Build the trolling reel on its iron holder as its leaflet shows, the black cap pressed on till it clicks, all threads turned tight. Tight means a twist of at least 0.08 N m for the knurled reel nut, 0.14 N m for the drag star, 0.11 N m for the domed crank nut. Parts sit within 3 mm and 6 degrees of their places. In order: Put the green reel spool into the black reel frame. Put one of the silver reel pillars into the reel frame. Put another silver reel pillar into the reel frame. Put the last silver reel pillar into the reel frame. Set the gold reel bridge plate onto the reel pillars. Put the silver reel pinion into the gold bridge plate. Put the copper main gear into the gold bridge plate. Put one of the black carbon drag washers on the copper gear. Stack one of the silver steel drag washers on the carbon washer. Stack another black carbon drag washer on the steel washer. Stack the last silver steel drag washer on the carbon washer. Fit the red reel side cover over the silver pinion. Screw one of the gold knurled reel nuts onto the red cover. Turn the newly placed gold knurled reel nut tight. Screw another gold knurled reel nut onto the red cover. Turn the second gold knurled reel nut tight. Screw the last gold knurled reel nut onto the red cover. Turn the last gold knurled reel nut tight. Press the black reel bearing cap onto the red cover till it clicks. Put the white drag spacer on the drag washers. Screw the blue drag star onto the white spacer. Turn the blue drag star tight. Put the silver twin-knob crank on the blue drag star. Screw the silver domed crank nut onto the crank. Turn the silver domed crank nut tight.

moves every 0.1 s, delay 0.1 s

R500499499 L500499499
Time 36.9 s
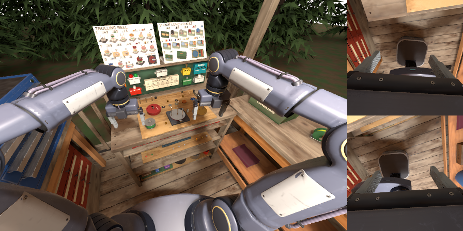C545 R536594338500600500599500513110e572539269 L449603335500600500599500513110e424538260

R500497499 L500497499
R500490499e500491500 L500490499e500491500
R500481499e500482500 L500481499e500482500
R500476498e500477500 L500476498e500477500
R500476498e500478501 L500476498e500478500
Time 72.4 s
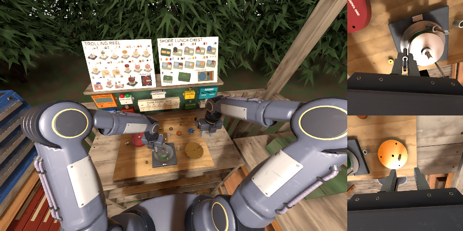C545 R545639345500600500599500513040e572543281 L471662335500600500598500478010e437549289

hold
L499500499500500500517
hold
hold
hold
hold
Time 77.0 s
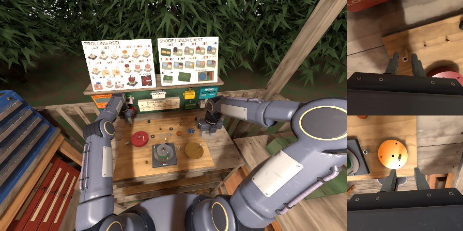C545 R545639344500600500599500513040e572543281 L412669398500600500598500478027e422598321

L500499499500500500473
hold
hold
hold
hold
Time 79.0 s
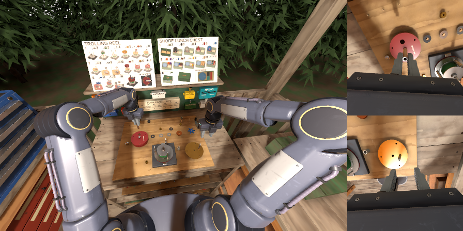C545 R545639345500600500599500513040e572543281 L444644369500600501598500478010e429555295

L539491464
L538491464
L539491464
L539491463
L538491464
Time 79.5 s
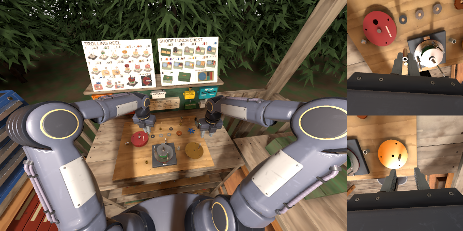C545 R545639345500600500599500513040e572543281 L464640350500600501598500478010e434546285

L539491463
L538491464
L536493466
L533496469
L523501477
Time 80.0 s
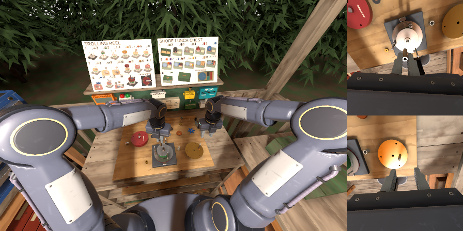C545 R545639345500600500599500513040e572543282 L484636332500600500598501478010e440542277

L515504485e503501502
L506504493e500502504
hold
hold
hold
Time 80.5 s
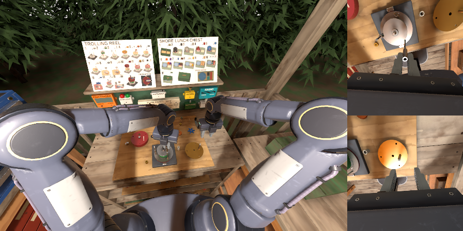C545 R545639345500600500599500513040e572543282 L490637326500600500598500478010e440542278

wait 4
L499500499
L499501499
L499502499
L499504499
L499504499
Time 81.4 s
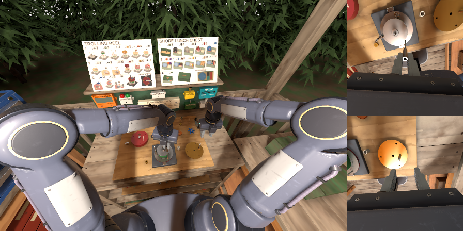C545 R545639345500600500599500513040e572543282 L489638327500600500597500478010e441542278

L499504499
L500503499
L500503499
L500503499
L499504499
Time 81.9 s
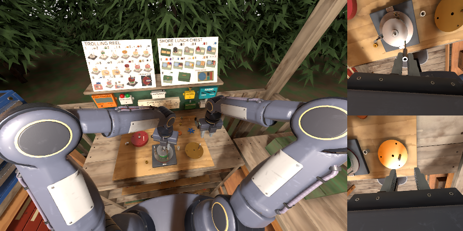C545 R545639345500600500599500513040e572543282 L490640327500600500598500478010e441542279

L499504499
L499504499
L500503499
hold
hold
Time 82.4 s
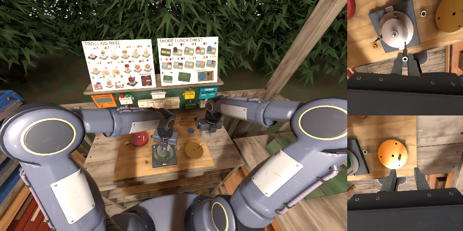C545 R545639345500600500599500513040e572543282 L489642327500600500598500478010e442543280

hold
L499508498
L499519499
L499526499
L500529499
L499529498
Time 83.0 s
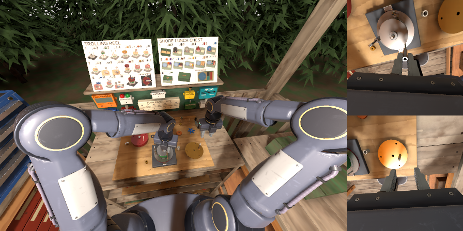C545 R545639345500600500599500513040e572543282 L489651327500600500597500478010e445545285

L499526499
L499519499
L499513499
hold
L499501499
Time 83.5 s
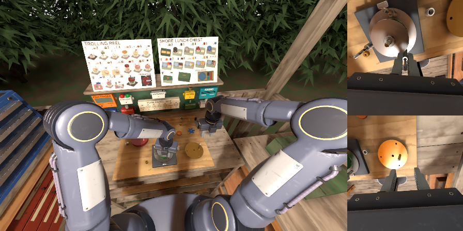C545 R545639345500600500599500513040e572543281 L489662327500600500597500478010e448548289

hold
hold
R499499499500500500487 L499500499500500500511
hold
hold
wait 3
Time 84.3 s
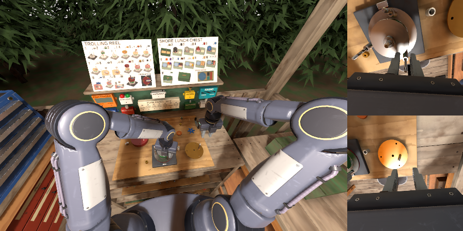C545 R545639345500600500599500513027e572543282 L489662327500600500597500478021e448548289

L500491499
L500475499
L499459500
L497449500
R497505499 L487452505500502500500
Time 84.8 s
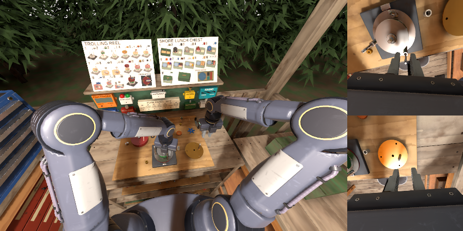C545 R545639345500600500599500513027e572543282 L489650327500600500598500478021e443544282

R494514498 L472462513500504500500
R490524498 L458477520499505500500
R488530498 L452492523499506500500
R490529498 L449500524500507500500
R494520498 L449502524500507501500
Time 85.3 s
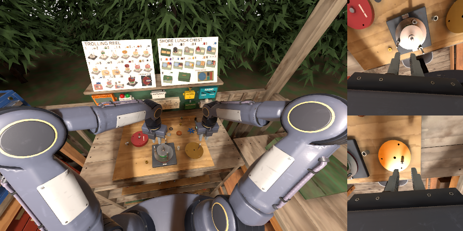C545 R541650344500600499599500513027e570545290 L471637336501600499595499470021e431543278

R497510498501500500500 L449501524500506501500
R499503499 L449502524501506500500
L450502524501506500500
L449502524500507500500
L448502525500507501500
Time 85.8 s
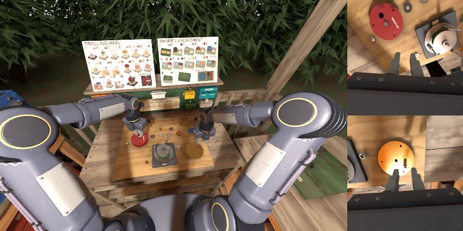C545 R540654344500600500599500513027e570546291 L445638350500600500591500459021e423547282

R500500499 L449502525500506501500
L452502523501506500500
L455502522501506500500
L462501518500505500500
L473501512500503501500
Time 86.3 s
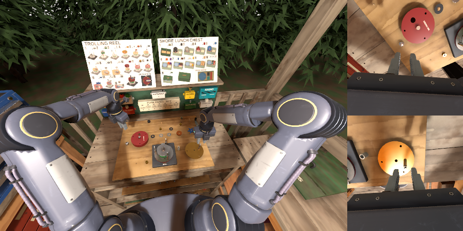C545 R540655344500600500599500513027e570546291 L419639363500600500586499448021e416555289

L485500507501502501500
L494499502
hold
hold
hold
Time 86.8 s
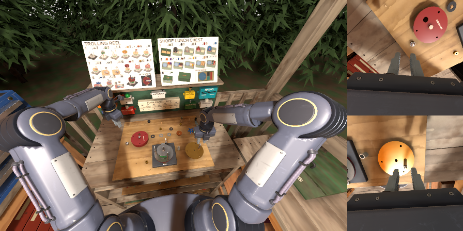C545 R540655344500600500599500513027e570546291 L413639365500600500584500446021e415556291

hold
hold
L501499499
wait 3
R500507499
R500515499
R500521499
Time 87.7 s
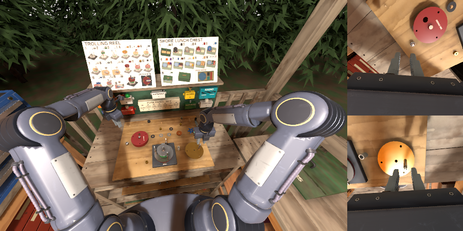C545 R540658344500600500599500513027e570547293 L414639365500600500584500446021e415556291

R501522500500499500500
R500522499
R500520499
R500515499
R500510499
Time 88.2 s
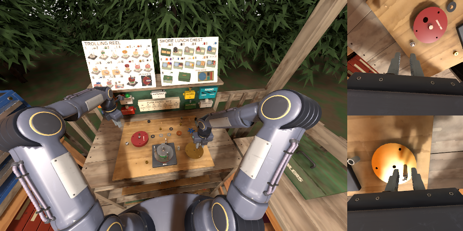C545 R540669344500600500599500513027e568551301 L414639365500600500584500446021e415556290

hold
R500501499
hold
hold
R500499499500500500473
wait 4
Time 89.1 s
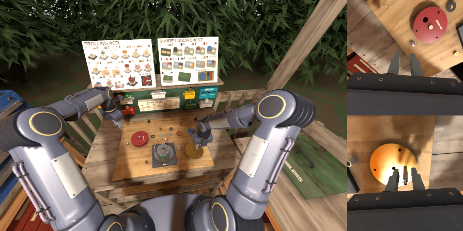C545 R540670344500600500599500514020e568552302 L414639365500600500584500446021e415556290

hold
hold
hold
R500492499
R500478499
R498463499
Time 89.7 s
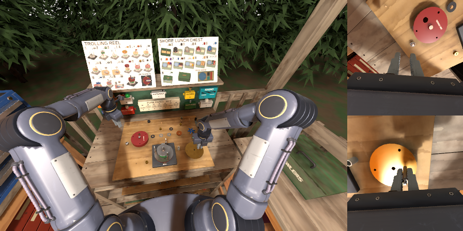C545 R540666344500600500599500514010e568550299 L414639365500600500584500446021e415556290

R495453499501501501500
R487453498
R475458496
R464468494
R456476494 L500500499
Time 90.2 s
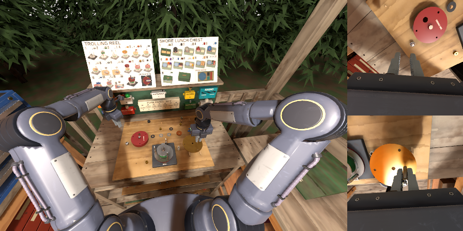C545 R530645343500600501599500513010e567544288 L414639365500600500584500446021e415556291

R454483493
R452485492e485502513
R452485491
R452485492
R455489493
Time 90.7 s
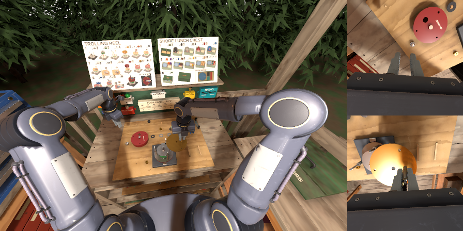C545 R508638340500600501599500513010e561544292 L414640365500600500584500446021e415556290

R457495493
R466503494
R481509496
R493509498
R499504499
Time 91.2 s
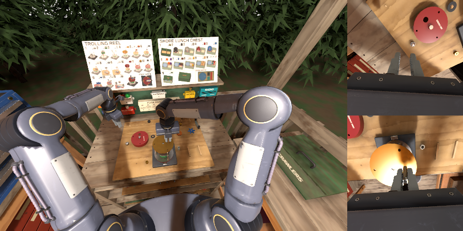C545 R491640337500600500599500513010e550546299 L414640365500600500584500446021e415556290

hold
hold
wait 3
R501499498499499500500
R501500498
R500502499
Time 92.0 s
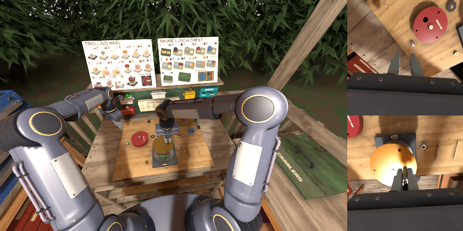C545 R491641337500600500599500514010e550546299 L414640365500600500584500446021e415556290

R500504499
R501504499
R501503499
R501502499 L501499499
R500503499
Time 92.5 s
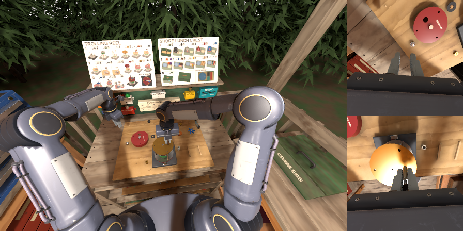C545 R491643337500600500599500514010e549547300 L414640365500600500584500446021e415556290

R500503499
R500504499
R501503499
R501503498
R501503498
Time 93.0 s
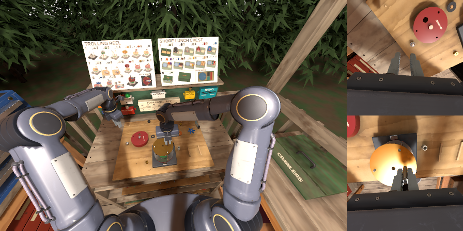C545 R491646337500600500599500514010e548548301 L414640365500600500584500446021e415556290

R500504499
R500504499
R500504499
R501503499
R501503499
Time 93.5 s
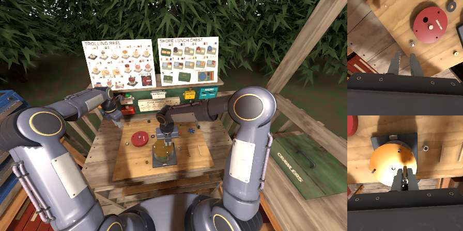C545 R491649337500600500599500514010e547548302 L414640365500600500584500446021e415556290

R501503499
R500504499
R500504499
R501503499
R501503499
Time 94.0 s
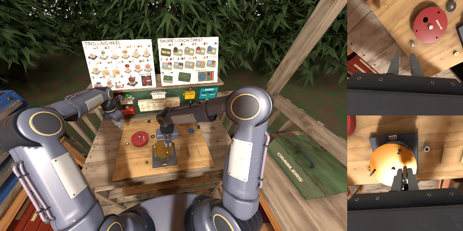C545 R491651337500600500599500514010e547549304 L414640365500600500584500446021e415556290

R501504499
hold
R500500499
R501498499
R501498499
hold
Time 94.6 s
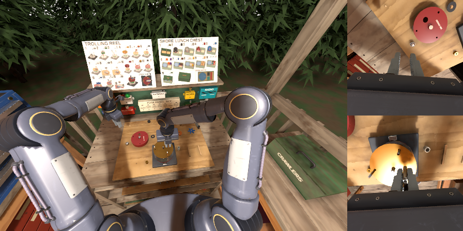C545 R491653337500600500599500514010e546550304 L414640365500600500584500446021e415556290

hold
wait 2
R500499499500500500522
hold
hold
R501500499
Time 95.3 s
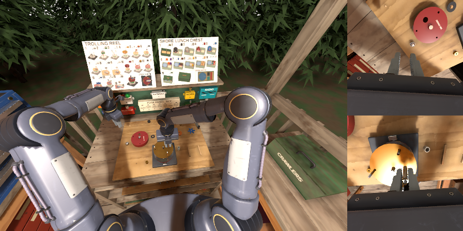C545 R491653337500600499599500514027e546550304 L414640365500600500584500446021e415556291

hold
hold
R501491499
R501475499501500501500
R501461503
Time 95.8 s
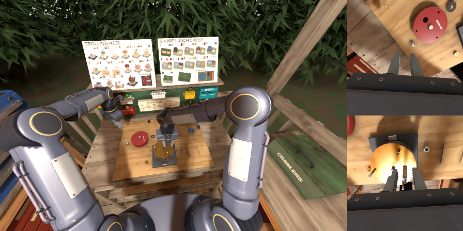C545 R491648337500600500599500514032e548548302 L414640365500600500584500446021e415556290

R504453511501501500500
R508465524501504500500
R513488539501506500500
R516509549502508500500
R517519552502509500500
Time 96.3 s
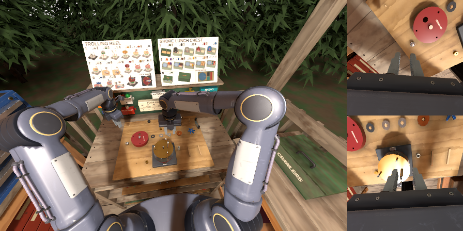C545 R495637353500600502600500506032e550549303 L414640365500600500584500446021e415556291

R517521551502508500500
R517521551503508500500
R517521551503508500500
R517521551503508500500
R517522551503508500500
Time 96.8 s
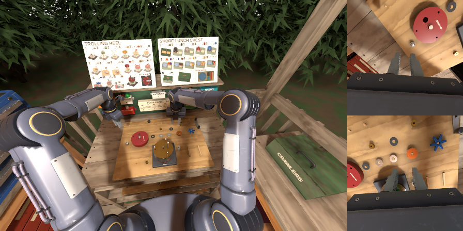C545 R504648380500600505600500491032e546561317 L414640365500600500584500446021e415556290

R516521550503508500500
R516521550502508500500
R516521551503508500500
R516522548503508499500
R515522544503507499500
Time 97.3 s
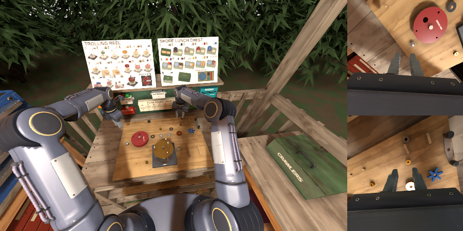C545 R513659407502600509597500477032e541581331 L414640365500600500584500446021e415556290

R511521534502506500500
R507518521
R503513509501502500500
R502505503
hold
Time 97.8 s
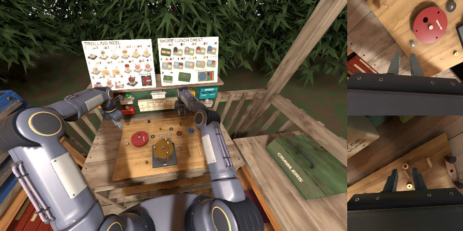C545 R516667417503599510596500471032e536598336 L414640365500600500584500446021e415556290

hold
R500500498
hold
hold
R500499498
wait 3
R501508498
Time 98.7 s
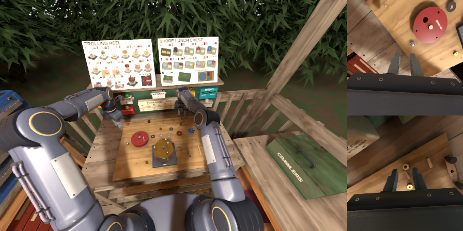C545 R516667417503599510596500471032e536598336 L414640365500600500584500446021e415556290

R501517499
R502522499
R501520499
R501516498
R500511498
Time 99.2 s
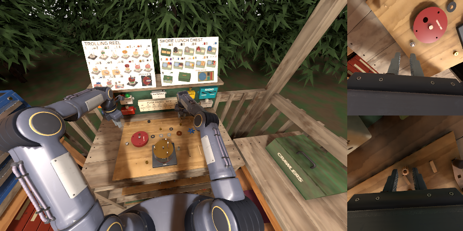C545 R516677417503599510596500471032e536602337 L414640365500600500584500446021e415556290

R501505499
hold
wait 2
R500499498500500500468
hold
hold
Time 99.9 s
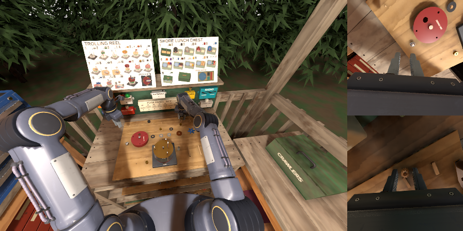C545 R516679417503599510596500471030e536603338 L414640365500600500584500446021e415556290

hold
hold
hold
R501490498501499500500
R500474496500498499500
